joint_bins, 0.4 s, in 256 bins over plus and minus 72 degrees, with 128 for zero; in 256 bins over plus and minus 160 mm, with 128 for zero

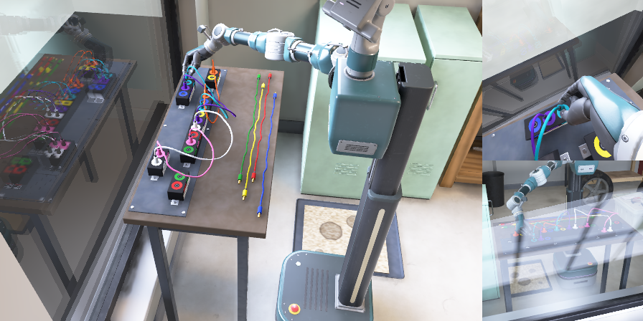R joints 67 45 -58 13 117 -54 1, 685 -509 85, 26 69 -68, 80 -55 -24, 0, tips 4 38 123, 17 56 125, 6 45 63, -10 43 55, -22 42 51. Torso joints 740. Base. Camera 196 1061 1120, 12 -72 -69, -99 -16 0

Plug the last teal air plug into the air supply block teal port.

129 132 120 139 119 131 141 0 128 128 128 128 128 128 128 128 128 128 128 128 128 128 128 128 128 128 128
